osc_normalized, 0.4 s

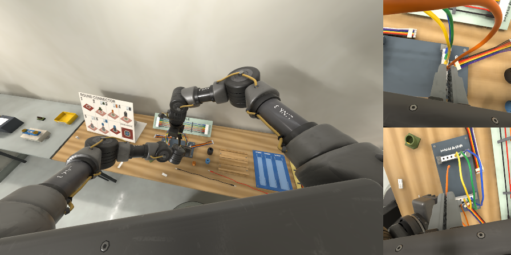R 535 36 203, 7 20 -98, 94 -33 0, 2. L 525 -25 72, 59 -26 -76, -41 -91 -1, 5. Base. Camera 123 -11 829, 59 -8 -80, -14 -99 0

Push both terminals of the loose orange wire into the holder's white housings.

[0.000, 0.000, 0.000, 0.000, 0.000, 0.000, 1.00, 0.022, -0.001, -0.049, 0.000, 0.000, 0.000, 1.00, 0.000, 0.000, 0.000]
